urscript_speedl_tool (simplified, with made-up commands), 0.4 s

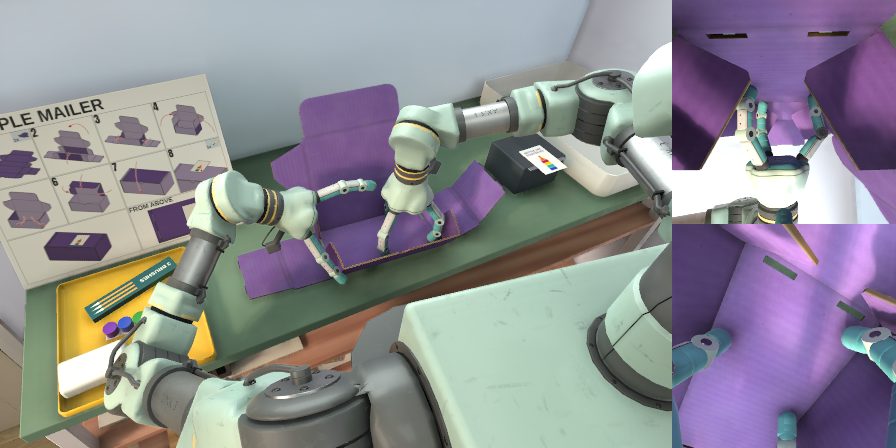R 134 649 594, 0 100 0, 34 0 -94, 100, tips 0 -56 146, 52 30 145, -48 31 145. L 22 587 565, 81 50 29, -53 42 74, 142, tips 0 106 129, 98 -50 129, -74 -43 143. Base. Camera 665, 0 73 69, 100 0 0

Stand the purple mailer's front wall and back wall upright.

right: speedl(in_tool([0.000, 0.000, 0.000, 0.00, 0.00, 0.00]), a=5)
right: rq_move(102)
right: set_thumb([0.000, 0.000, 0.000])
right: set_index([0.000, 0.000, 0.000])
right: set_middle([0.000, 0.000, 0.000])
left: speedl(in_tool([-0.001, 0.000, -0.007, 0.00, 0.00, 0.00]), a=5)
left: rq_move(0)
left: set_thumb([0.000, 0.000, 0.000])
left: set_index([0.000, 0.000, 0.000])
left: set_middle([0.000, 0.000, 0.000])
set_base([0.000, 0.000, 0.000])
